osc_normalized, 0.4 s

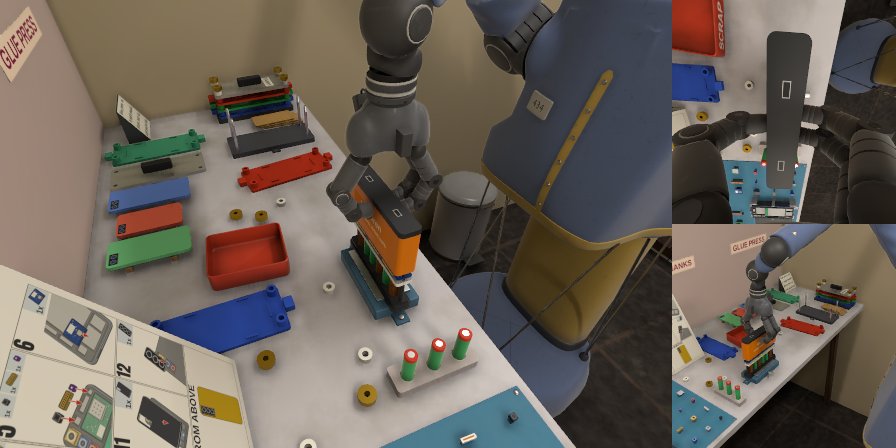R 620 129 159, 0 0 -100, -100 0 0, 27, tips 0 -27 158, 15 23 160, -15 23 160. Camera 842 524 530, -26 -70 -66, -93 37 -2

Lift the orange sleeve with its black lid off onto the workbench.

[0.176, -0.313, 0.187, 0.000, 0.000, 0.000, 0.84, 0.000, 0.000, 0.000, 0.000, 0.000, 0.000, 0.000, 0.000, 0.000]
